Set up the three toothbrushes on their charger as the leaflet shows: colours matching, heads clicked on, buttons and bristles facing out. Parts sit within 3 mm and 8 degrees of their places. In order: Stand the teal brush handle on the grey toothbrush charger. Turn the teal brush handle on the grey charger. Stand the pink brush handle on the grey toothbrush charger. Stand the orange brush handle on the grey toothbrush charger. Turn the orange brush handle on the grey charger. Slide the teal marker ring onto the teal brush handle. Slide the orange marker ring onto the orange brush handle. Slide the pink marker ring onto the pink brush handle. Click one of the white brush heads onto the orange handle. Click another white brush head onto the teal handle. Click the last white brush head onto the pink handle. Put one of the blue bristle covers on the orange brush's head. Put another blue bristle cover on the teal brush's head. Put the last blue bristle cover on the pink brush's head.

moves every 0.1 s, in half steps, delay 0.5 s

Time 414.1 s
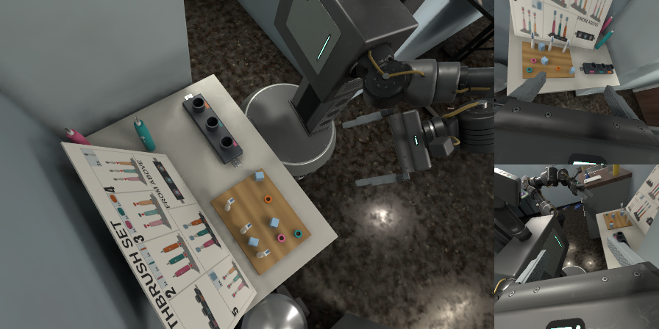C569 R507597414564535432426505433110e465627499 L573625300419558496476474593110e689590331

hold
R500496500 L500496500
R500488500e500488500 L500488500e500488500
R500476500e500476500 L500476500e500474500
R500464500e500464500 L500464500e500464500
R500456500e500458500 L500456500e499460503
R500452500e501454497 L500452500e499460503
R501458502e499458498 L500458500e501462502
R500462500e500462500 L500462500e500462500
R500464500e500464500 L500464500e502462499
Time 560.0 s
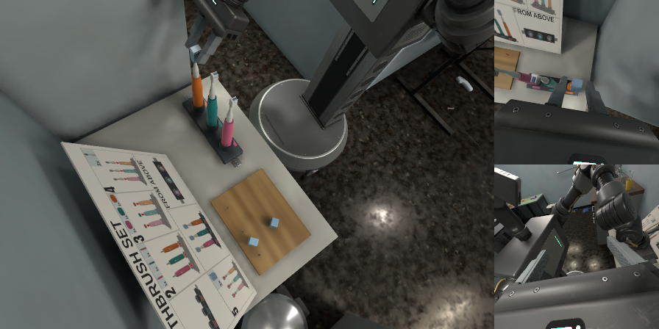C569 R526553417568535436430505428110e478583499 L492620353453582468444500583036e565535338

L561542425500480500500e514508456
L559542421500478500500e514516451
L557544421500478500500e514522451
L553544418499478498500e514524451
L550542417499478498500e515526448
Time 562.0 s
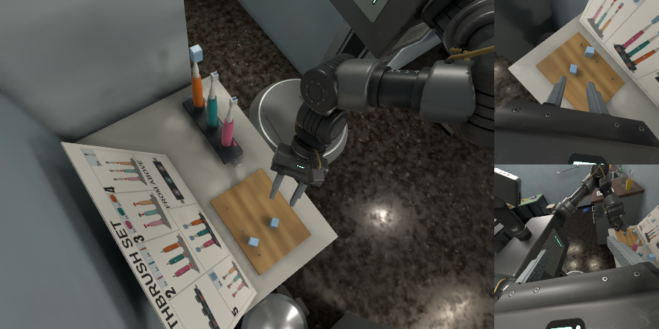C569 R526553417568535436430505428110e478583499 L544657278483582446405500530039e592561288

hold
hold
L498516497
L495534491500498500500e493534492
L495542487e498550485
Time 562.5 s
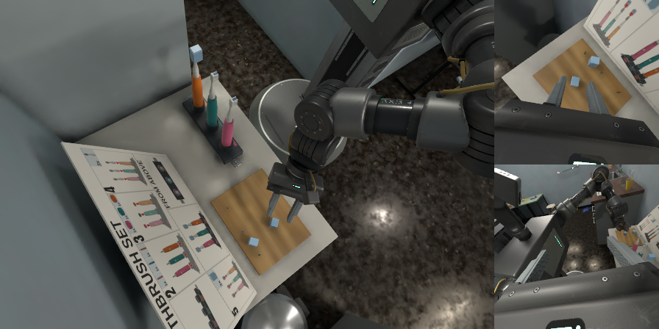C569 R526553417568535436430505428110e478583499 L543661273484582445404500528039e592565286

L496542489
L499538489
L498528492e502532492
L499516498
hold
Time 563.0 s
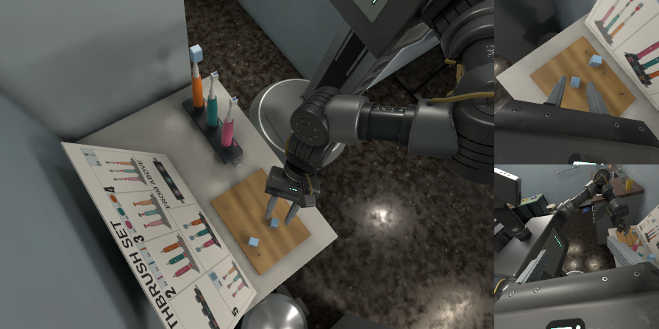C569 R526553417568535436430505428110e478583499 L542667272485582445404500528039e592571284

L500500500
L502498499500500500461
hold
L500500500
hold
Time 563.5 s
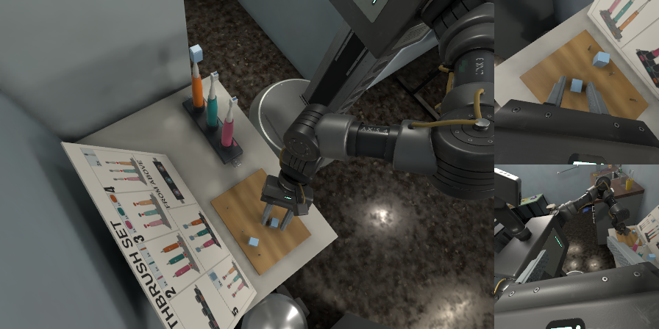C569 R526553417568535436430505428110e478583499 L542674270484582445404500528039e592578283

hold
hold
L500498500
L500484500
L500470500
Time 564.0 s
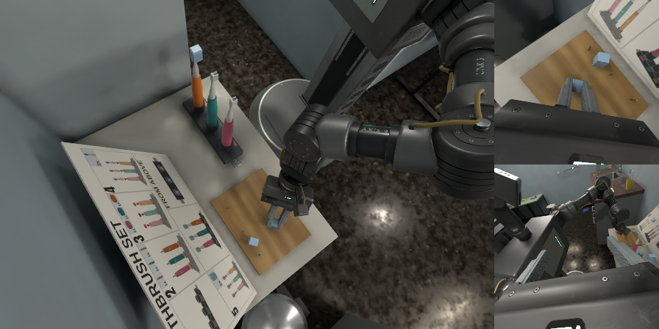C569 R526553417568535436430505428110e478583499 L542674270485582445404500528017e592578282

L500464500
L500466500
L501480502
L500492500
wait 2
L499490514500502500500
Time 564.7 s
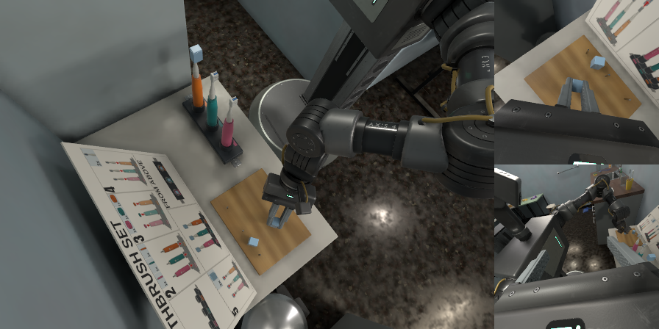C569 R526553417568535436430505428110e478583499 L542668270484582445404500528017e594573283

L494478531500506500500
L491462551500510500500
L488448566500514500500e481454524
L485442577500520500500e474430540
L483440580500522500500e473426547
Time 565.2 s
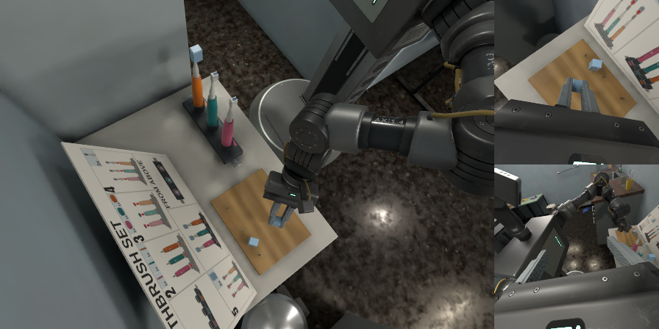C569 R526553417568535436430505428110e478583499 L542666270484582445404500528017e594572283

L481438581499522498500
L476438580502522499500e483434548
L473438579502524499500e488426557
L472438577500526500500e493434554
L468436577500524500500
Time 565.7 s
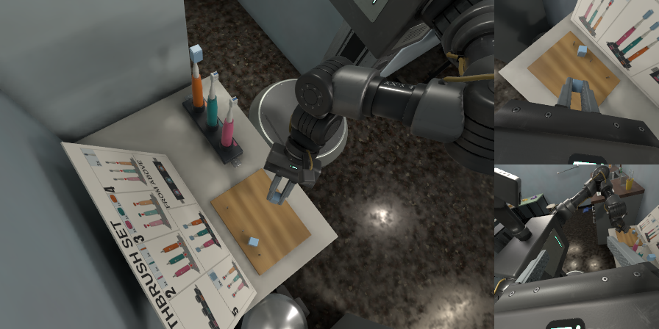C569 R526553417568535436430505428110e478583499 L539653287476582448409500541017e588558291

L465436577502524499500
L464440575502524499500
L460440572500524500500
L457438572500522500500
L456438570500520500500e498466542
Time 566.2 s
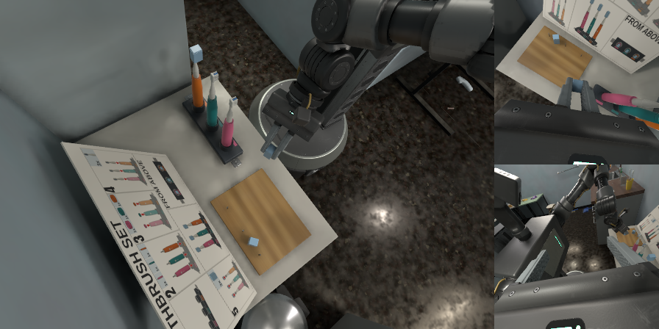C569 R526553417568535436430505428110e478583499 L532636309465582454420500560017e585540305

L459446562500518500500e498470542
L463456553500514500500e496478534
L466468542501508502500e489488529
L469484531501504502500e484496525
L469498522e479502521
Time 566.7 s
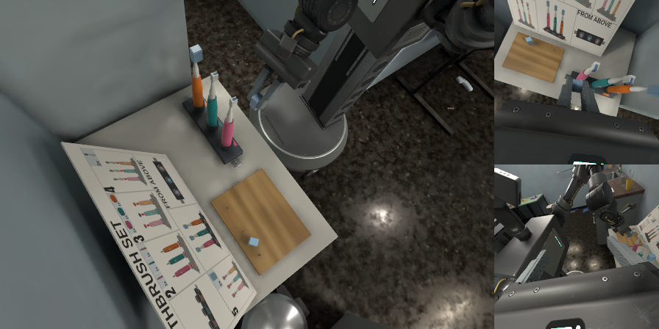C569 R526553417568535436430505428110e478583499 L521619329457582463435501576017e584530317

L471506514
L483506507
hold
hold
hold
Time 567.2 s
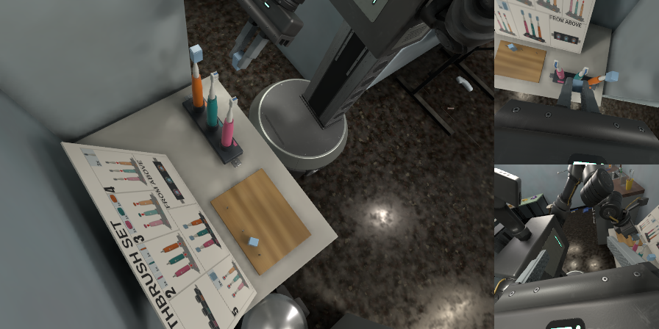C569 R526553417568535436430505428110e478583499 L511610342453582467442500582017e581527325

hold
L498500501
hold
hold
L491500491
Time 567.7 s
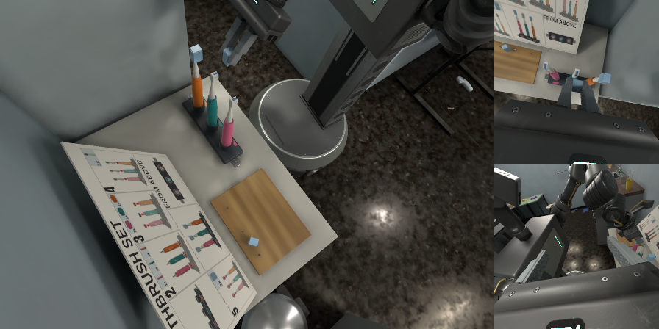C569 R526553417568535436430505428110e478583499 L508611343453582467442500582017e579528326

L477500483
L470502480500502500500
L470504480
L480508484
L491512491500500500500
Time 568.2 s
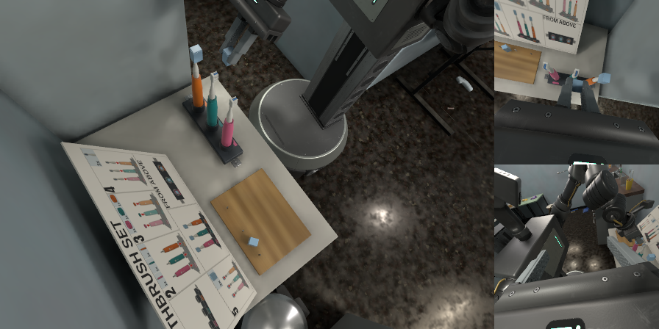C569 R526553417568535436430505428110e478583499 L508611343453582467443500582017e578528326

L498514497
L500516500
L500522500
L500524500
L501524502
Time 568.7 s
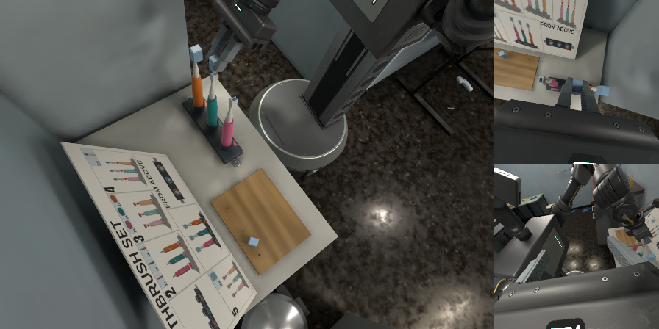C569 R526553417568535436430505428110e478583499 L501612338453582468443500582017e576532324

L501524502
L500520500
L500516500
hold
L502504499
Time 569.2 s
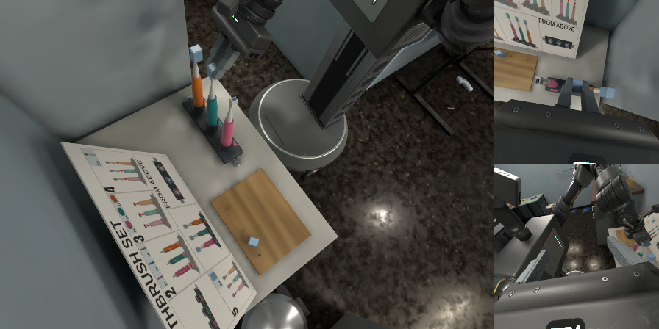C569 R526553417568535436430505428110e478583499 L501617338453582468443500582017e574534323

hold
hold
L500502500
L500502500500500500519
hold
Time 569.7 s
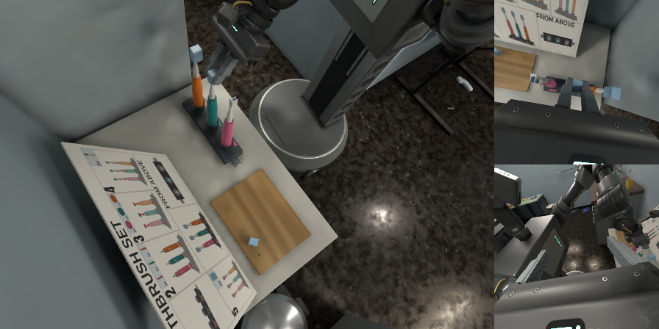C569 R526553417568535436430505428110e478583499 L501621338453582468443500582017e572537323

hold
hold
L503496501
L513488507
L523480512e517476509
L532470512500502500500
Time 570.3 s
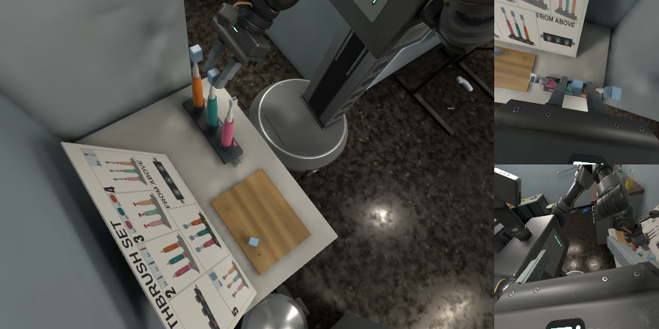C569 R526553417568535436430505428110e478583499 L501622338453582468443500582036e572537323

L540462505499506498500
L550462479502510499500
L554470449500514500500
L551488426500518500500
L546504415500522500500e589526405
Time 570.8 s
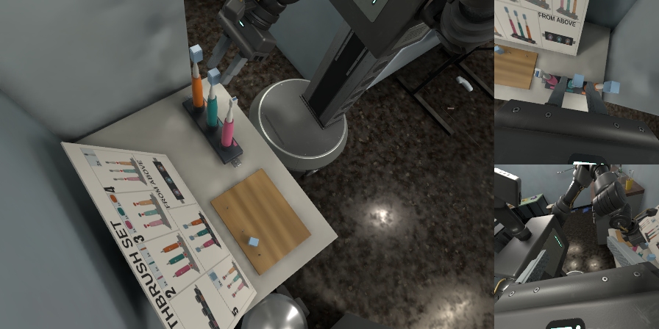C569 R526553417568535436430505428110e478583499 L505618340453582468444500583036e575533323

L541520413500524500500e589542405
L535528414500524500500
L532536414500524500500
L529540413500524500500
L528542414500526500500
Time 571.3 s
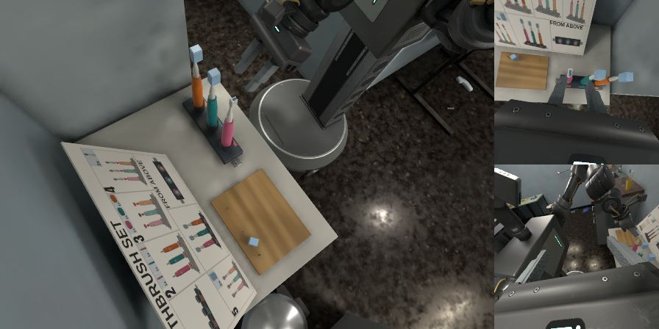C569 R526553417568535436430505428110e478583499 L519612326448582475457500590036e596532305

L526542415500526500500e580572451
L524544416500526500500e573566462
L523546418499526503503
L521550418499526503500e552572474
L517554420500524500500e535564481
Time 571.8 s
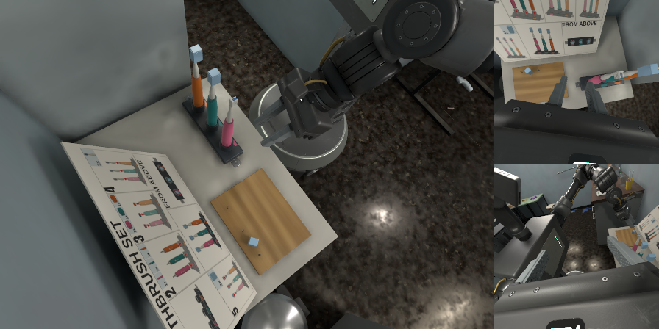C569 R526553417568535436430505428110e478583499 L527622302444582488479500598036e619552282

L512560422500524500500e520550487
L507564425498522501500
L502568433498520501500e486542492
L495572441500520500500e477542492
L489564456500514500500
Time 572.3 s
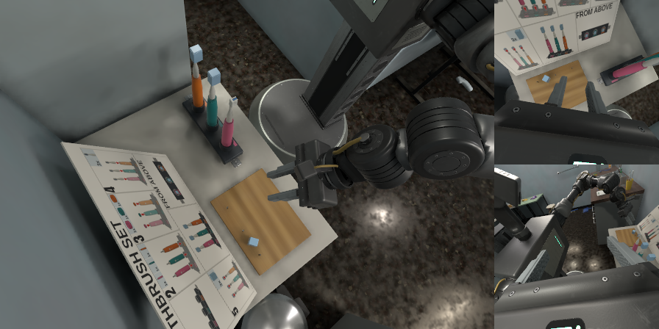C569 R526553417568535436430505428110e478583499 L533635279442582502504500600039e635570274

L488552470498508501500
L490542485498504501500
L491532496
L495518498
hold
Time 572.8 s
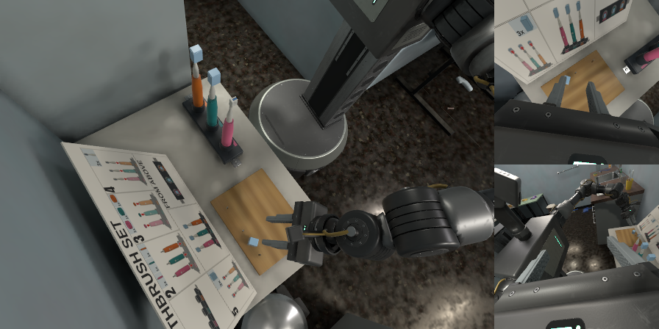C569 R526553417568535436430505428110e478583499 L533654262444582513522499597039e630581272

hold
hold
hold
hold
L496516500500502500500
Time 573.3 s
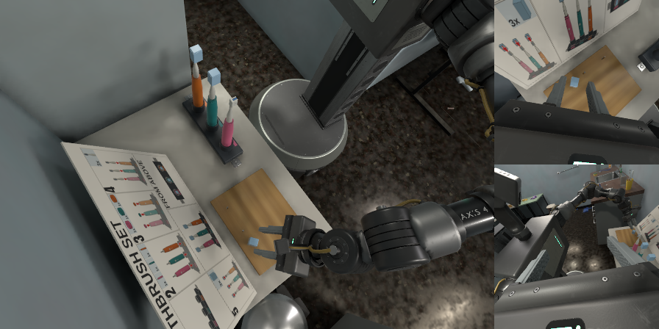C569 R526553417568535436430505428110e478583499 L531661260444582514524500597039e627584272

L492534502
L489542504500502500500
L488542502500502500500
L489536501
L493530504
L495516503
hold
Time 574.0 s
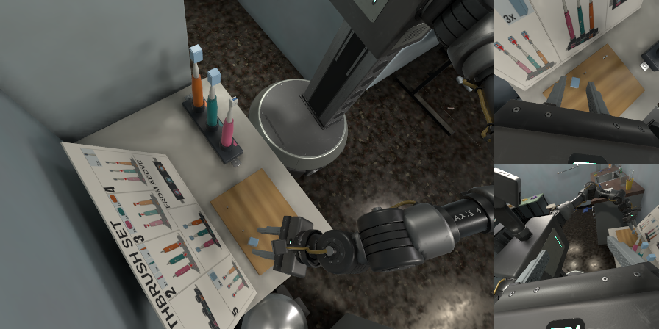C569 R526553417568535436430505428110e478583499 L530666260444582514525500597039e624587272

hold
L502500499500500500461
hold
L500500500
hold
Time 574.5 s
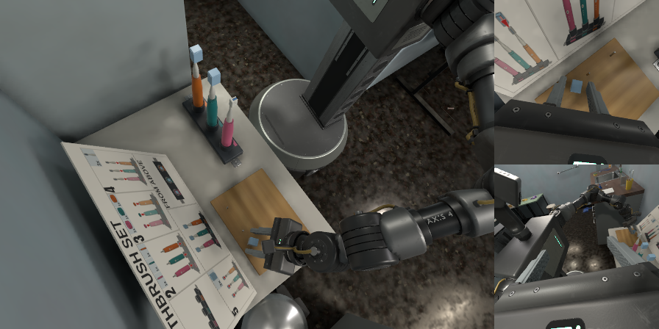C569 R526553417568535436430505428110e478583499 L528674260444582515526500597039e621591272

hold
hold
L501496502
L501484502
L500470500
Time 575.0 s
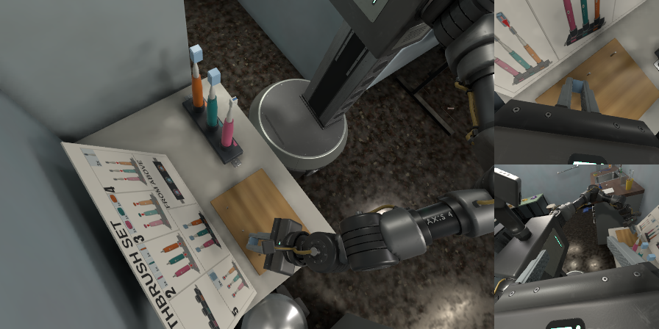C569 R526553417568535436430505428110e478583499 L528674260444582515526500597017e621591272

L500464500
L500466500
L500478500
hold
hold
hold
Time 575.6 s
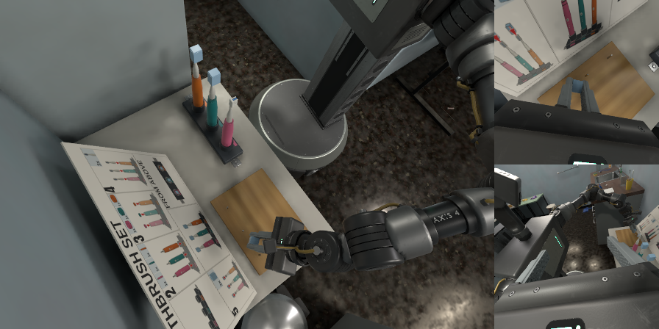C569 R526553417568535436430505428110e478583499 L528669260444581515526500597017e622589272

L499488514500498500500
L496474530500492500500
L495456549500484500500
L496442566500478500500e522468502
L493432575500472500500e514460504
L493432577502468499500e497460506
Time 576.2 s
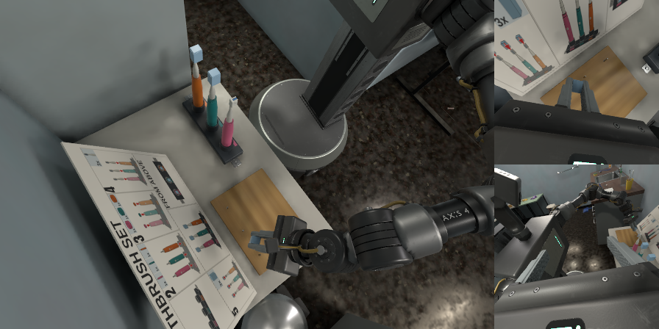C569 R526553417568535436430505428110e478583499 L528666261444582515526500597017e623586272

L491432578502468499500e483454510
L491432578500466500500
L493432577499464498500
L494432576501464497500
L493430577502464499500
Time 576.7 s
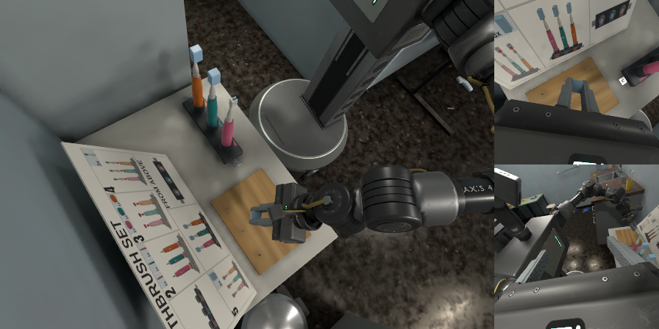C569 R526553417568535436430505428110e478583499 L526651277442581503506500600017e626578273

L493432577500466500500
L494434579499468498500e419404572
L494432579501468497500e428390593
L495436574501472497500e444396597
L496444566499478498500e461410595
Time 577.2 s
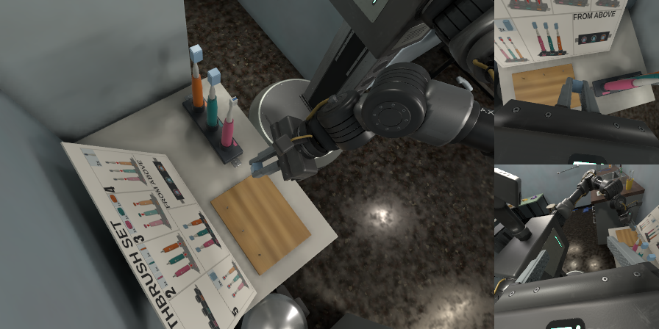C569 R526553417568535436430505428110e478583499 L524632298444581484473500596017e612560280

L492460555500486500500e475430583
L487476542502492499500e480458559
L482494530502496499500
L478506522
L484508513
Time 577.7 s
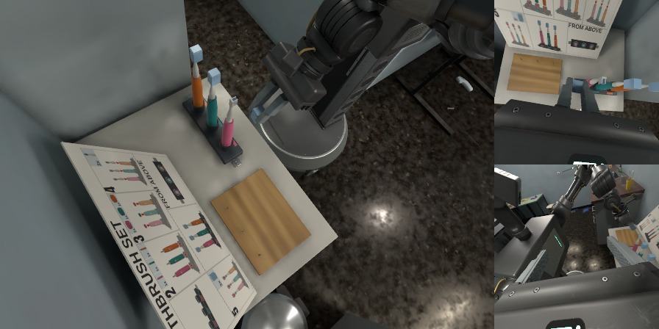C569 R526553417568535436430505428110e478583499 L523616317450581470449500586017e598539298

hold
hold
hold
hold
hold
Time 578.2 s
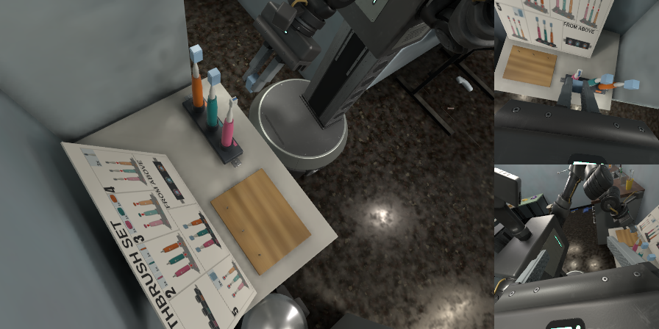C569 R526553417568535436430505428110e478583499 L518611328453582466442500581017e590529313

L488500491
L477500483
L471502477
L471504477
L480508484
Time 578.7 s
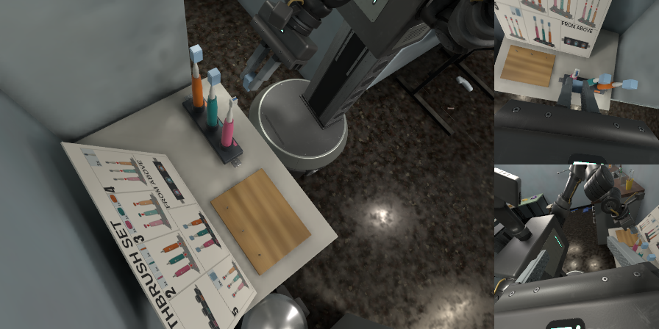C569 R526553417568535436430505428110e478583499 L518611329453582466442500581017e590529313

L489512492
L496514497
L500516500
L500520500
L500524500
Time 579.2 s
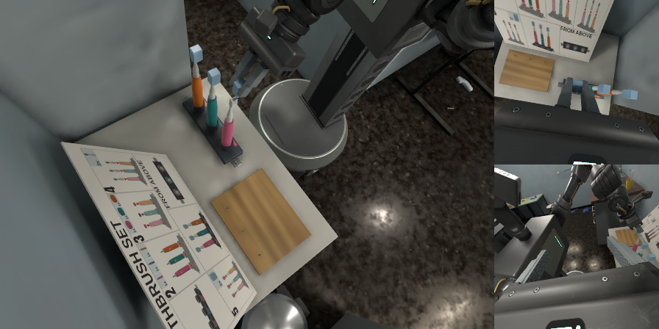C569 R526553417568535436430505428110e478583499 L512611324453582467442500581017e587532311

L501526502
L501524502
L500520500
L502516499
L502508499
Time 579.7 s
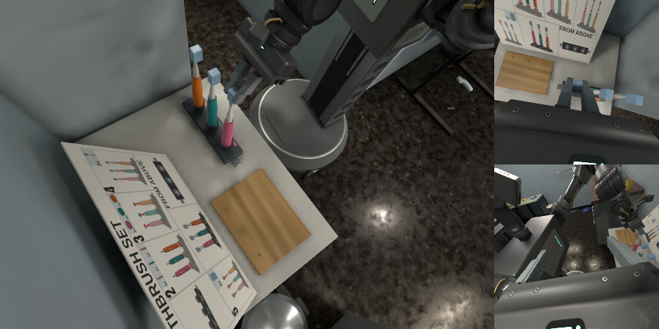C569 R526553417568535436430505428110e478583499 L511615323453582466442500581017e585534310

hold
hold
hold
L499502498500500500519
Le500496504
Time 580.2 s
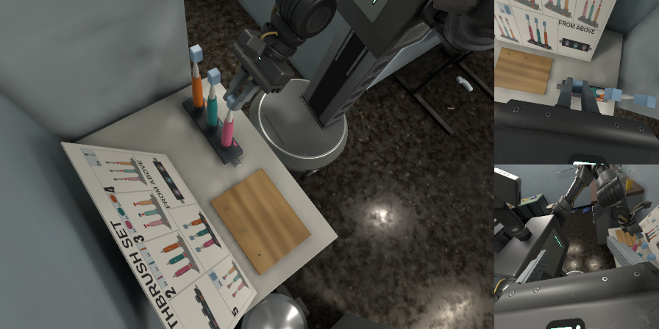C569 R526553417568535436430505428110e478583499 L511621323453581466442500581017e583538309

hold
hold
L502498503
L511492508
L520482512
L529474516
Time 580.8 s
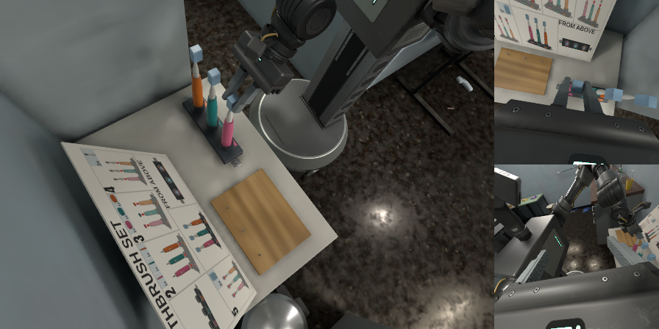C569 R526553417568535436430505428110e478583499 L511622323453581466442500581036e583537310

L537468516500500500503
L544460512501504497500
L552452508503506496528
L564450504503508496500
L574450502501510497527e585470485
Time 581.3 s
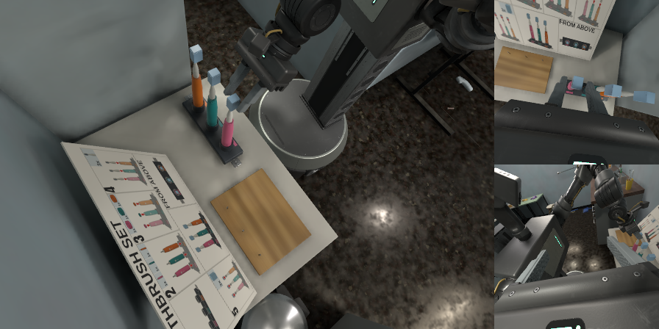C569 R526553417568535436430505428110e478583499 L513620325453581466442500582036e584535310

L577456503501510497500e588474485
L571464504503508496500e581482485
L557476503503506496500
L538488502
L518496499
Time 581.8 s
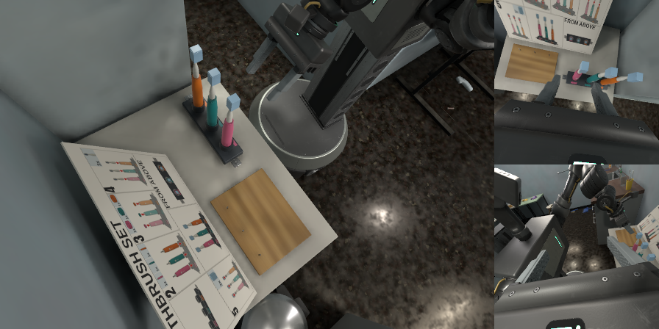C569 R526553417568535436430505428110e478583499 L528607328452583470446500584073e603526308

hold
hold
hold
hold
hold
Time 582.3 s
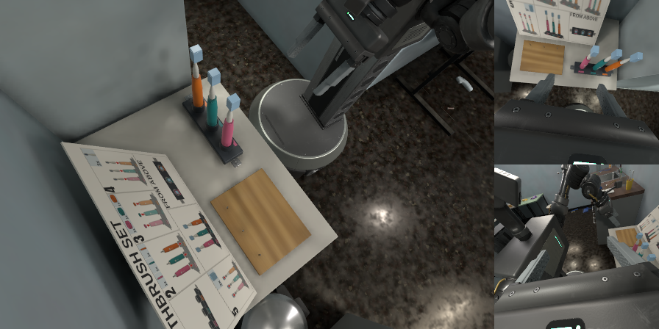C569 R526553417568535436430505428110e478583499 L544600328452584473451500587080e617524305

hold
hold
hold
hold
hold
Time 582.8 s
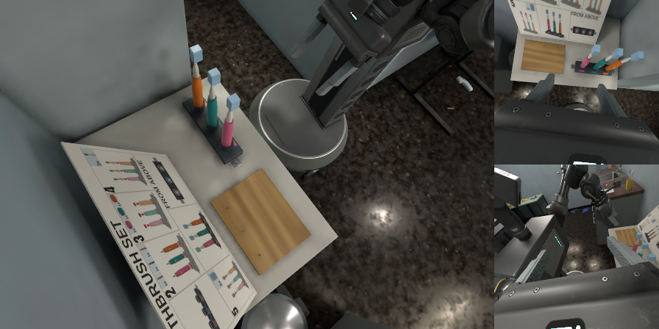C569 R526553417568535436430505428110e478583499 L544600328452584473451500587080e617524305

hold
hold
hold
hold
hold
